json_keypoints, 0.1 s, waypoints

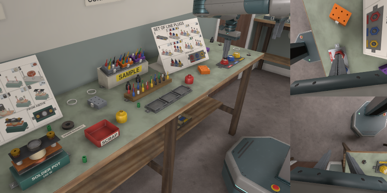R 339 -521 125, 0 0 -100, 12 99 0, 62. L 481 -30 74, 0 1 -100, 100 -7 0, 1. Base. Camera -172 1404 651, 59 -62 -52, -72 -70 0
{"right": {"points": [339.6, -521.1, 245.4, 334.4, -561.3, 125.3, 344.1, -479.8, 125.6]}, "left": {"points": [480.8, -31.1, 194.4, 490.9, -31.2, 74.4, 470.3, -29.7, 74.4]}, "base": [0.0, 0.0, 0.000]}

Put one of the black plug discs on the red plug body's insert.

{"right": {"points": [339.2, -520.5, 245.9, 334.4, -560.7, 125.7, 344.2, -479.2, 126.0]}, "left": {"points": [483.4, -42.1, 194.6, 493.7, -42.0, 74.6, 473.7, -41.8, 74.5]}, "base": [0.0, -0.5, 0.000]}
